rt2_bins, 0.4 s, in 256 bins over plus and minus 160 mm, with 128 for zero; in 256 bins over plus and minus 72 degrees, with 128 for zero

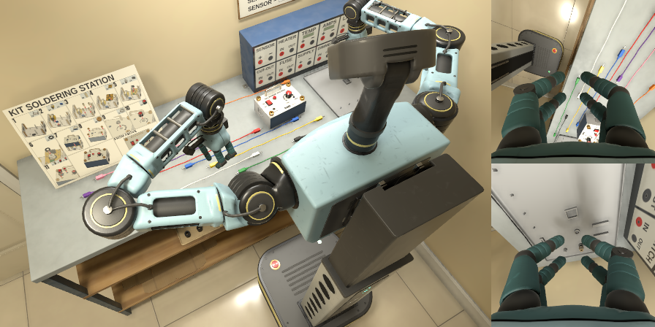R 538 -435 125, -5 -23 -97, 97 -24 1, 23, tips 19 -20 131, 19 20 131, -19 20 131, -19 -19 131. L 295 239 220, 0 0 -100, 94 34 0, 21, tips 18 18 131, 19 -19 131, -19 -19 131, -19 19 131. Base. Camera -211 353 963, 51 -20 -84, -43 -90 -5

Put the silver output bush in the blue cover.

0 130 71 110 123 129 153 201 128 128 128 128 128 128 128 128 128 128 128 128 128 128 128 128 128 128 206 128 128 128 128 128 128 128 128 128 128 128 128 128 128 128
